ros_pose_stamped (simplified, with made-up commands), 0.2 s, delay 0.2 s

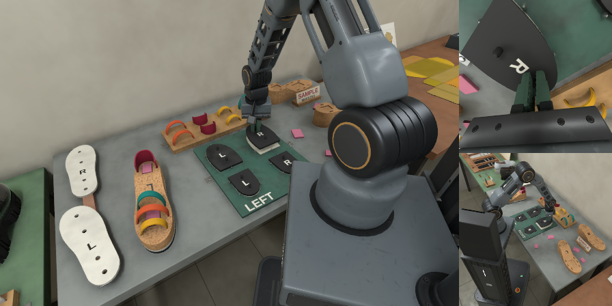R 311 -348 53, 0 -2 -100, 98 22 0, 7. Base. Camera 203 361 555, 21 -72 -66, -97 -24 -5
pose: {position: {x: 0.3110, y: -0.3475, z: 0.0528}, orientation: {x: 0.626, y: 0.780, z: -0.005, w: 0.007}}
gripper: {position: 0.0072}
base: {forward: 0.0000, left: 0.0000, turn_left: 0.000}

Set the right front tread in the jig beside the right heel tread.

pose: {position: {x: 0.3097, y: -0.3470, z: 0.0317}, orientation: {x: 0.623, y: 0.782, z: -0.003, w: 0.010}}
gripper: {position: 0.0000}
base: {forward: 0.0002, left: 0.0000, turn_left: 0.000}
